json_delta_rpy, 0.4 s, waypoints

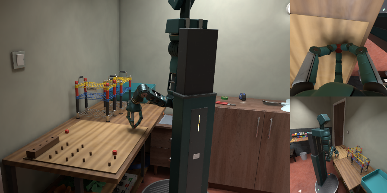R 91 297 44, 0 0 -100, -91 -42 0, 15, tips 0 -15 152, 13 8 151, -15 9 152. Base. Camera -1275 882 603, 87 -42 -24, -43 -90 2

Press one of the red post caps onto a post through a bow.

{"arm": {"position": {"x": 47.1, "y": -15.2, "z": 59.5}, "rotation": {"roll": 0.2, "pitch": 0.0, "yaw": -4.0}, "grip": 0.16, "thumb": {"thumb_x": 0.0, "thumb_y": 29.1, "thumb_z": -19.7}, "index": {"index_x": -34.5, "index_y": -20.0, "index_z": -30.5}, "middle": {"middle_x": 36.5, "middle_y": -21.0, "middle_z": -32.5}}, "base": {"forward": 0.3, "left": 0.0, "turn_left": 0.0}}
